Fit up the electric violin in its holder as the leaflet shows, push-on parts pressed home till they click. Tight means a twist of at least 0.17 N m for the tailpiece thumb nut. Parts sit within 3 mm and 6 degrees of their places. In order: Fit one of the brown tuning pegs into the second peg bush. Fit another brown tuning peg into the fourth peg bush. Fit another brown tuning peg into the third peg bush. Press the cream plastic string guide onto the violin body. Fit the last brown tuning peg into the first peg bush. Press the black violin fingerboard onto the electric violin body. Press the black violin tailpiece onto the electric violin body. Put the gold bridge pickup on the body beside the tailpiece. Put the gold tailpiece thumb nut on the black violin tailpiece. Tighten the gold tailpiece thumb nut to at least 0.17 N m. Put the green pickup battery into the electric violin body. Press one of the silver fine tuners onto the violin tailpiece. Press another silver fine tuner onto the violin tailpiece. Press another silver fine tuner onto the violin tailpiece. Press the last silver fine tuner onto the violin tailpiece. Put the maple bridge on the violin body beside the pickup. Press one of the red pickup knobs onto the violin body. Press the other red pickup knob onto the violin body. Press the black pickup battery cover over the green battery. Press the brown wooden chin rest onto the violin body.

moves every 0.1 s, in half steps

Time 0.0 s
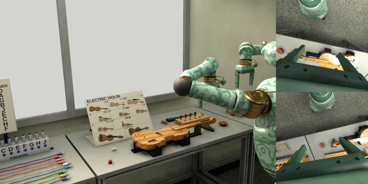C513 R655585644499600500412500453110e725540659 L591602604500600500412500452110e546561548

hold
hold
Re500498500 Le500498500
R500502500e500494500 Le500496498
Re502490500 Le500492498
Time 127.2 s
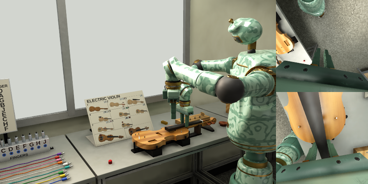C513 R564645644499600499452500588033e599562701 L531591525500600500488500401013e570547465

R502504500
R502502500
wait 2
R502506500
R502512500
R502516500
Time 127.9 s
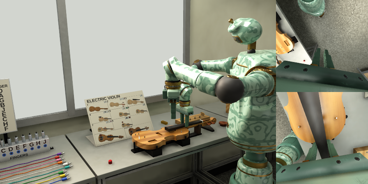C513 R564645644499600499452500588033e599562701 L531591525500600500488500401013e570547465

R502518500
hold
R502518500
hold
hold
R502520500
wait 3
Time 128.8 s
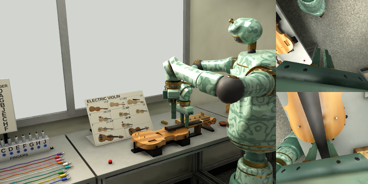C513 R564645644498600499452500588033e599562701 L531591525500600500488500401013e570547465

R502496502500500500500
R504490503
hold
hold
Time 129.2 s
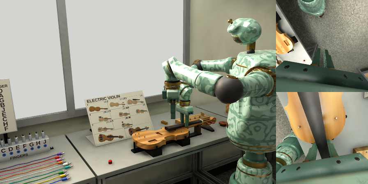C513 R564645644499600499452500588033e599562701 L531591525500600500488500401013e570547465

hold
hold
hold
R502498500
R502500500
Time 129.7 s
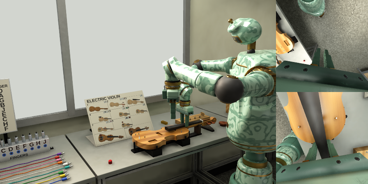C513 R564645644498600499452500588033e599562701 L531591525500600500488500401013e570547465

hold
R502498500500500500510
R502498500500500500508
hold
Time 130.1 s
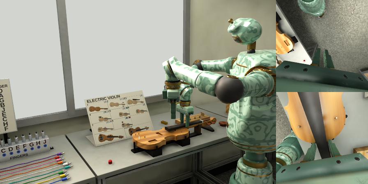C513 R564645644498600499452500588041e599562701 L531591525500600500488500401013e570547465

hold
R500496500
R502476502
R505454507500498498500
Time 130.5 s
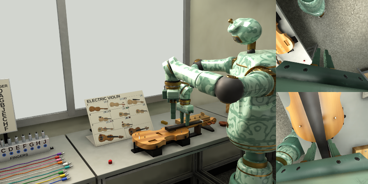C513 R564642644498600499452500588041e600561702 L531591525500600500488500401013e570547465

R515444520498488498500
R529442540494478497500
R545448567488462496500
R559460587484450496540
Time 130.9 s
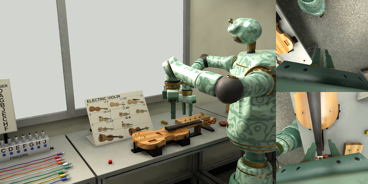C513 R572630655501600493435506575043e612554710 L531591525500600500488500401013e570547465

R565478596482442498540
R567492596480436499526
R568498594480434501500
R568500594479434503500
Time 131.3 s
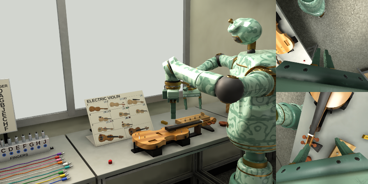C513 R585628675506598480408513536084e641554718 L531591525500600500488500401013e570547465

R566508592477436507500
R564520592477436509500
R561548585477438509500
R555574570479442509500
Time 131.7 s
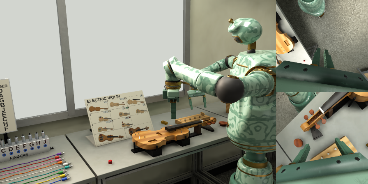C513 R598635693511594467401508489084e659557717 L531591525500600500488500401013e570547465

R550588535481450509500
R545588498484462510500
R534572470491480507500
R524552459498494502500
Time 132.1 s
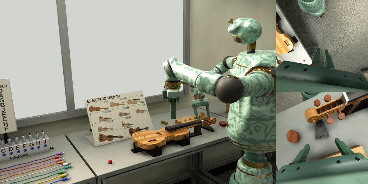C513 R606652692514591461406500466084e657559718 L531591525500600500488500401013e570547465

R513532465
R507520477
R506510489
R503504494
